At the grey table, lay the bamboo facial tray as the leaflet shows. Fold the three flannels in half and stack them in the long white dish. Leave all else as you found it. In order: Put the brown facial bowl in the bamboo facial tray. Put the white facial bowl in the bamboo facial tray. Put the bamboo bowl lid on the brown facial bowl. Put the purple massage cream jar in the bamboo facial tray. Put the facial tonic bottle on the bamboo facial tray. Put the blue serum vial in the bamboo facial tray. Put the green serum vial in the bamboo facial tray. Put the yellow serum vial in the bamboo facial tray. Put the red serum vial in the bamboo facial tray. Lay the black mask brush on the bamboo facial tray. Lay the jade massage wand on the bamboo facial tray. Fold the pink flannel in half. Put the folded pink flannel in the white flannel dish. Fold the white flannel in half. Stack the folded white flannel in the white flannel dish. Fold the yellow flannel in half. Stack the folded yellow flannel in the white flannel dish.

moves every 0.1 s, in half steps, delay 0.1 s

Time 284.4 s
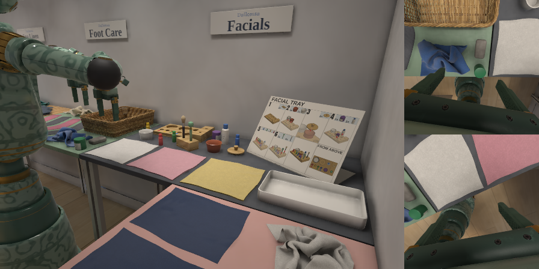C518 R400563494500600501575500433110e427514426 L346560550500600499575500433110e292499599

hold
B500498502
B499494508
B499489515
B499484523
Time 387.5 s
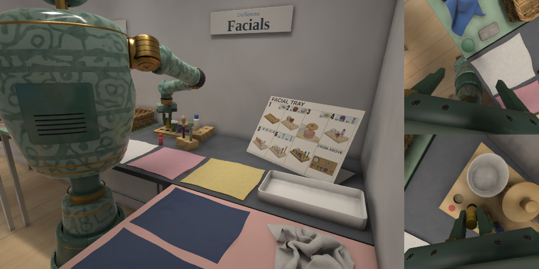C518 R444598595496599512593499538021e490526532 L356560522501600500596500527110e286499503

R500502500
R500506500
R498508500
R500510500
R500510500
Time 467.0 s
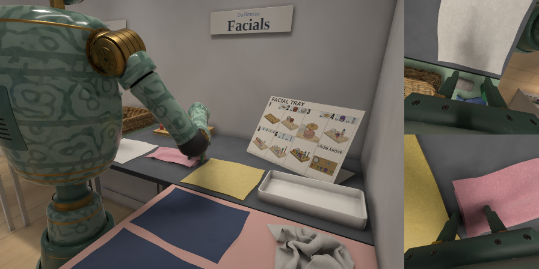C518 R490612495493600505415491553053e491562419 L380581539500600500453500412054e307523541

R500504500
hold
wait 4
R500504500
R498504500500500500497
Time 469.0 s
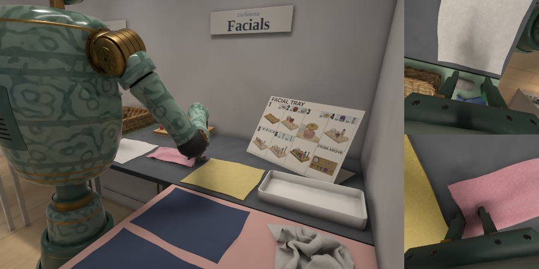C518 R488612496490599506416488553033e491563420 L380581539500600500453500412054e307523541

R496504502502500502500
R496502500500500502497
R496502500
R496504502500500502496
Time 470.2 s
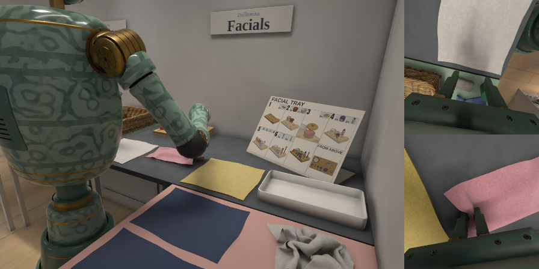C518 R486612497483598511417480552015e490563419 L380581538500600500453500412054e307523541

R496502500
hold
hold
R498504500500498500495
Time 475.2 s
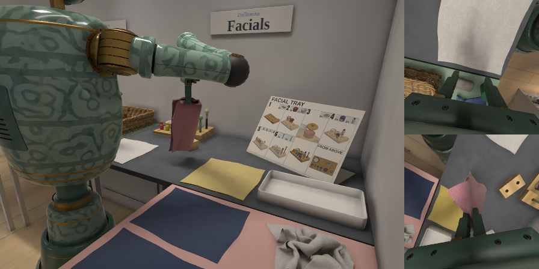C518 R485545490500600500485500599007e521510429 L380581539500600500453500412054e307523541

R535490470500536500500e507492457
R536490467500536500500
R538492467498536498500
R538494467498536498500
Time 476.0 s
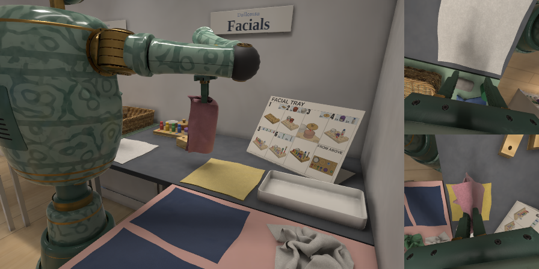C518 R502543476502600498538501593007e523504409 L380581538500600500453500412054e307523541

R544498465500536496500
R546498464499536494500
R544498467499536494500
R544498467499536494500
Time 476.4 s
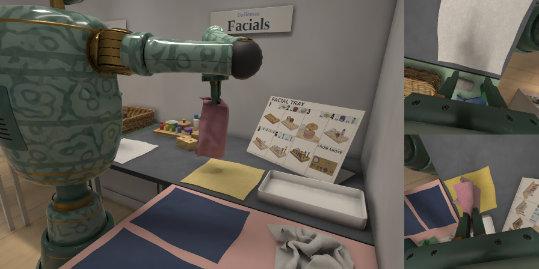C518 R511543469504600497559500581007e522503401 L380581538500600500453500412054e307523541

R546498466499534494500
R546498464499534494500
R548498464499536492500
R550498464499536492500
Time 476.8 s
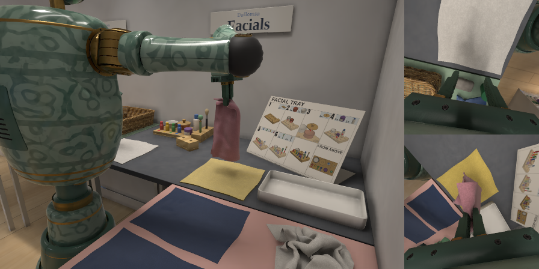C518 R523542461508600495581496559007e520500391 L380581539500600500453500412054e307523541

R550500464499534492500
R552500462499534490500
R552500462499534490500
R552500462501534488500
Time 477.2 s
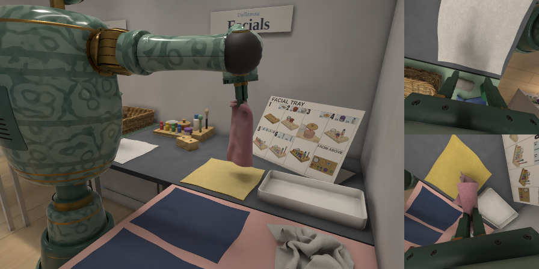C518 R535543453512599492593491536007e517499385 L380581539500600500453500412054e307523541

R556498461500534486500
R558498461500534486500
R560500461500534486500
R562500458500534486500
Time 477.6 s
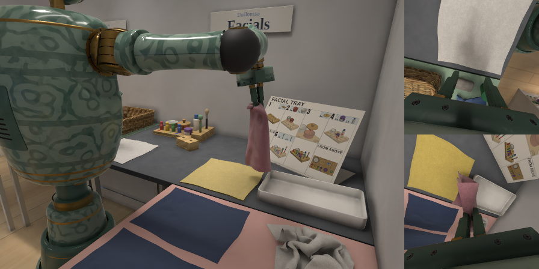C518 R548543444520597488598482511007e516498381 L380581539500600500453500412054e307523541

R563500458500532484500
R565500456500530482500
R565500456502530482500
R565502456502528482500
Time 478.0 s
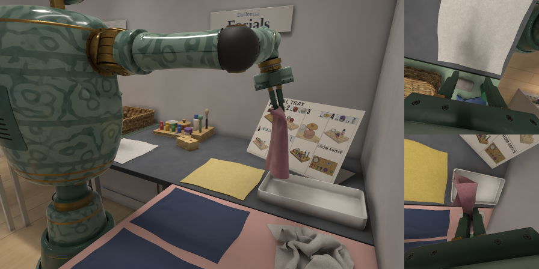C518 R563543435528595483595470487007e514497379 L380581539500600500453500412054e307523541

R565502458500524482500
R567502458500522480500
R567504458502522480500
R567504458502520482500
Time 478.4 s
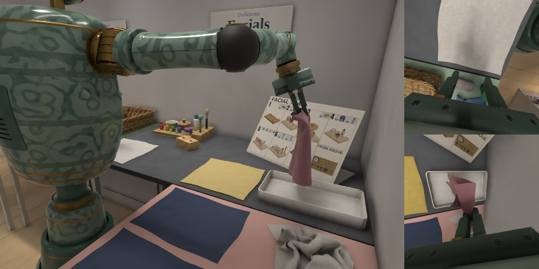C518 R578544425536591478586458470007e514497378 L380581539500600500453500412054e307523541

R566504460500516482500
R566506460500512482500
R568508460500510484500
R568508460498510484500
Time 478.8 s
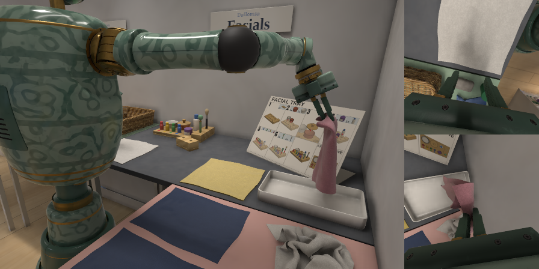C518 R591546417543586474578450462007e515498380 L380581539500600500453500412054e307523541

R556506467498506486500
R542504477499504490500
R526502485
R515500494500500496500
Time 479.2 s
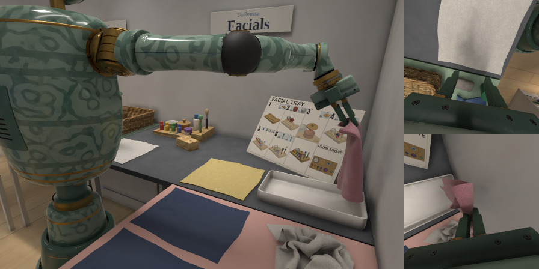C518 R603547410548583471572444459007e517500384 L380581539500600500453500412054e307523541

hold
R502500500
R500500500
hold
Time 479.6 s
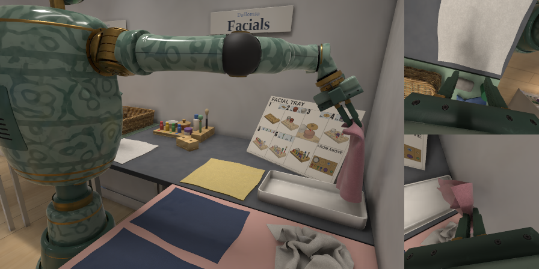C518 R604548410549582471571443459007e517500384 L380581539500600500453500412054e307523541

hold
hold
hold
R500498502
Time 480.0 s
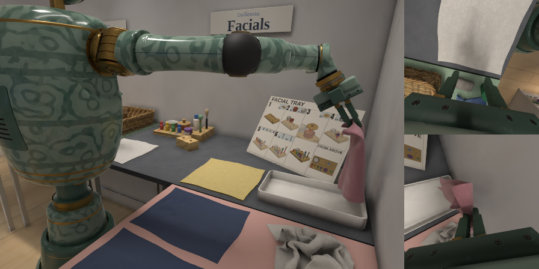C518 R604548410549582471571443459007e517500384 L380581539500600500453500412054e307523541

hold
hold
hold
R498498498
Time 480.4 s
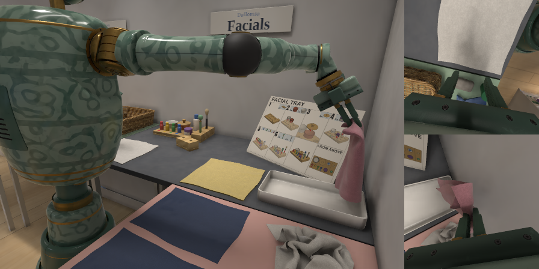C518 R604547410549582471571443459007e517500384 L380581539500600500453500412054e307523541

hold
hold
R500498500
hold
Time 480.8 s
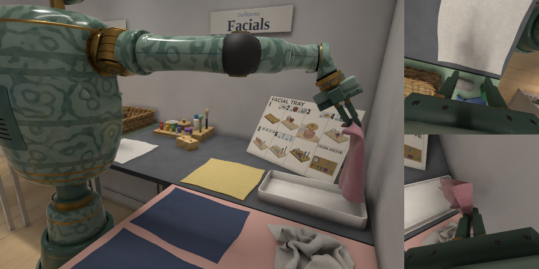C518 R604547410549582471571443459007e517500384 L380581539500600500453500412054e307523541

hold
hold
hold
hold
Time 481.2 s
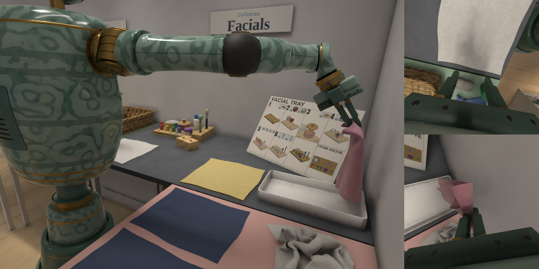C518 R604547410549582471571443459007e517500384 L380581539500600500453500412054e307523541

hold
hold
hold
hold
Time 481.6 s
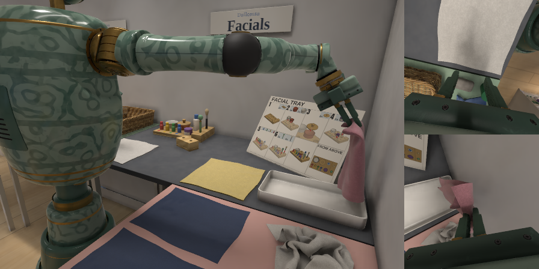C518 R604547410549582471571443459007e517500384 L380581539500600500453500412054e307523541

hold
hold
hold
hold
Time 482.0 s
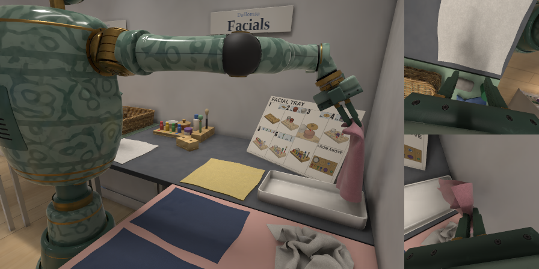C518 R604547410549582471571443459007e517500384 L380581539500600500453500412054e307523541

hold
hold
hold
hold
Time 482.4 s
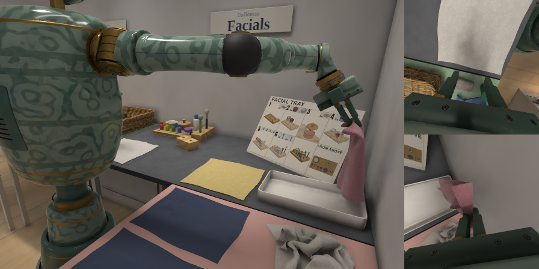C518 R604547410549582471571443459007e517500384 L380581539500600500453500412054e307523541

hold
hold
hold
hold
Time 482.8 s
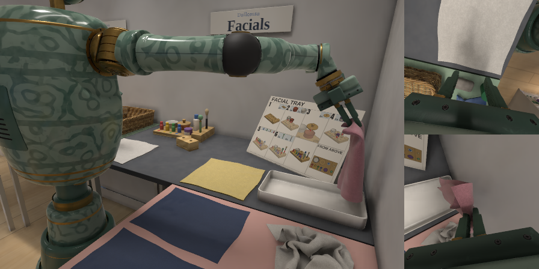C518 R604547410549582471571443459007e517500384 L380581539500600500453500412054e307523541

hold
hold
hold
hold
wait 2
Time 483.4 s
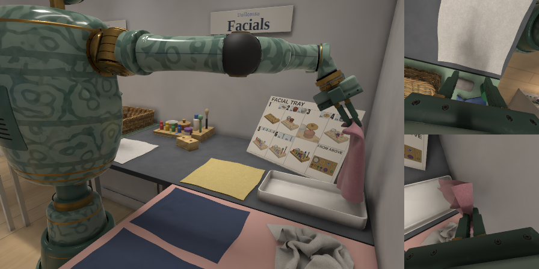C518 R604547410549582471571443459007e517500384 L380581539500600500453500412054e307523541

hold
hold
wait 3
R500500498500500498500
R502500496
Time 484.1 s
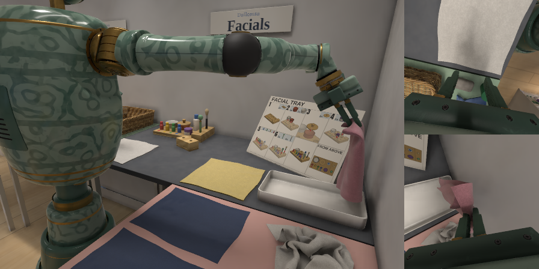C518 R604547410549582471571443459007e517500384 L380581539500600500453500412054e307523541

R503500490500500498500
R504502485500500496500
R506506483
R506510481500500496500
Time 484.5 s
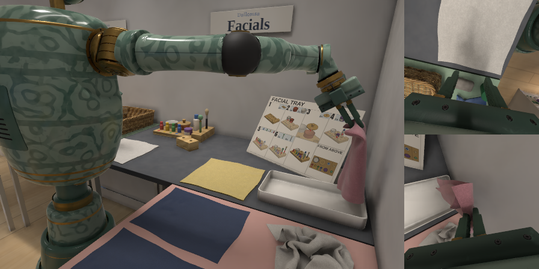C518 R605548408551581471570442459007e516500383 L380581539500600500453500412054e307523541

R506512481
R506514481500500496500
R506516483
R505516487
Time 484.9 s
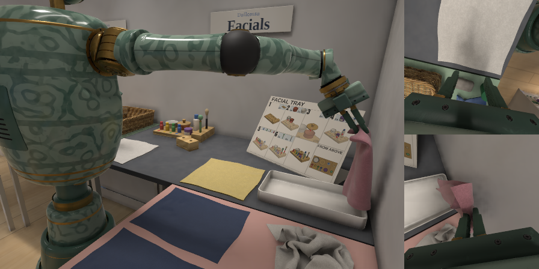C518 R606551404552580471569440460007e516500381 L380581539500600500453500412054e307523541

R503516492
R501514494
R500508496
R500504498
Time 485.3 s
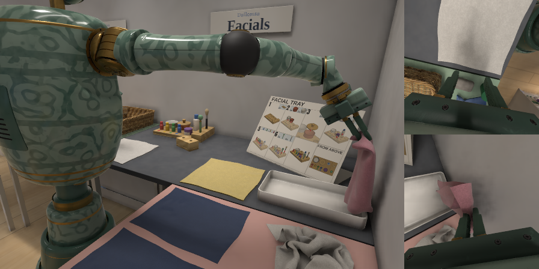C518 R607555402552580471569440460007e516500382 L380581539500600500453500412054e307523541

hold
hold
hold
hold
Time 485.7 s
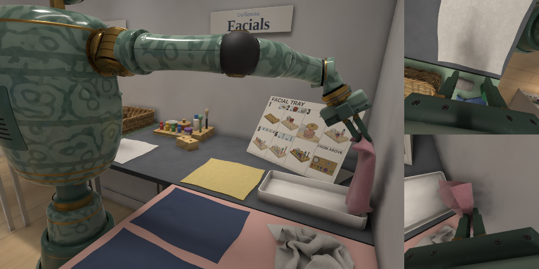C518 R607555402552580471569440460007e516500382 L380581539500600500453500412054e307523541

hold
hold
hold
hold
R500500500
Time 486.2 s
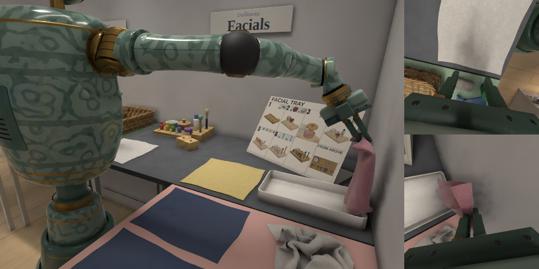C518 R607555402552580471569440460007e516500382 L380581539500600500453500412054e307523541

R498504500
R494506503
R493508505500500502500
R487510510500500504500
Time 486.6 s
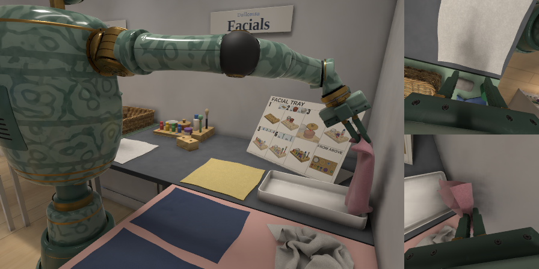C518 R607557402552580471569440460007e516500382 L380581539500600500453500412054e307523541

R483512512502500504500
R483512512502500504500
R481510512502502504500
R481510512503500506500
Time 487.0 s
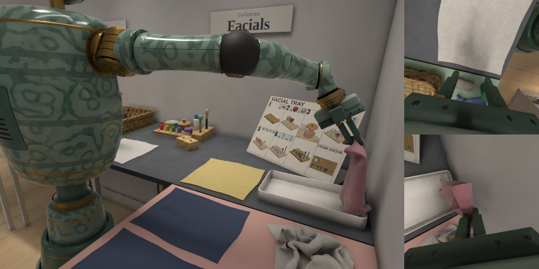C518 R603559405550582472571443459007e516500381 L380581539500600500453500412054e307523541

R483510512503500506500
R481512512505500505500
R481512512505500505500
R481510512
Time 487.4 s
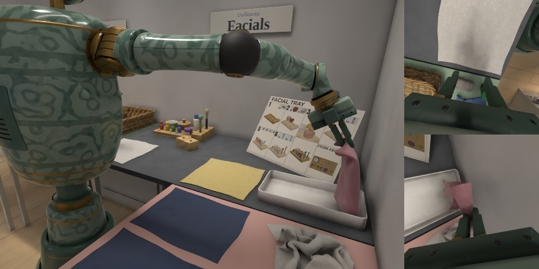C518 R599562408546585474573447458007e515500380 L380581539500600500453500412054e307523541

R482510514503502506500
R485508510503502506500
R489506509502500504500
R491504505
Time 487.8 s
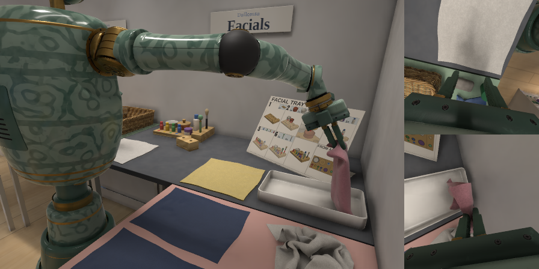C518 R596564410543587475575450456007e515500380 L380581539500600500453500412054e307523541

R494502503502500502500
hold
hold
hold
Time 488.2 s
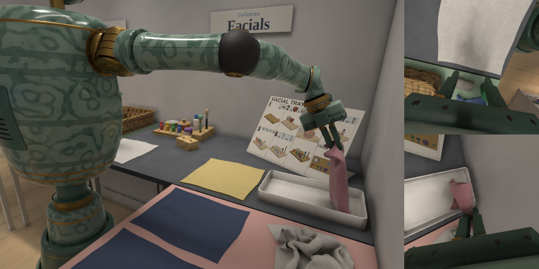C518 R595565411542587476576451456007e515500380 L380581539500600500453500412054e307523541

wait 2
R500502500
R500506502
R500512504502500502500
R499516506502500504500
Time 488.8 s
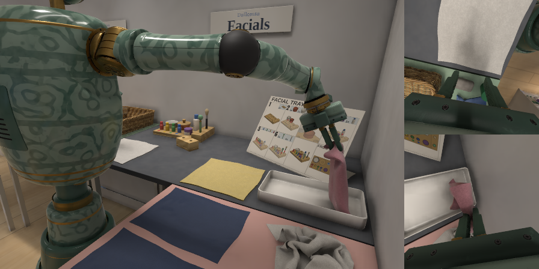C518 R595566411542588477576452456007e516500381 L380581539500600500453500412054e307523541

R497522508503500506500
R497528510503500506500
R493530511505500505500
R489528511505500507500
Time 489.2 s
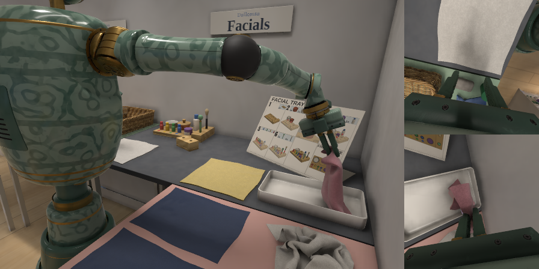C518 R594572414538590478578456455007e517502384 L380581539500600500453500412054e307523541

R487528512505500509500
R486528514505500509500
R484526514505500507500
R481524512505500507500
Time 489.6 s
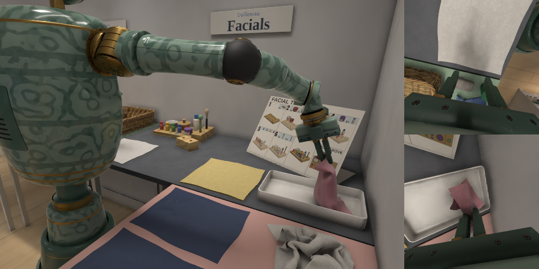C518 R592578416533592481580462454007e517504385 L380581539500600500453500412054e307523541

R480524515507500509500
R480524515507500511500
R480524515505500509500
R480524515505500509500
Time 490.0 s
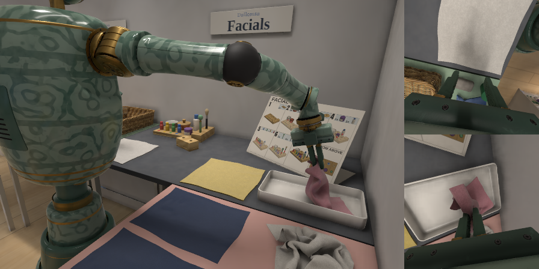C518 R587584420526595485583470452007e518506387 L380581539500600500453500412054e307523541

R480522515505500511500
R477522513507500511500
R477522513507500509500
R478522515505500509500
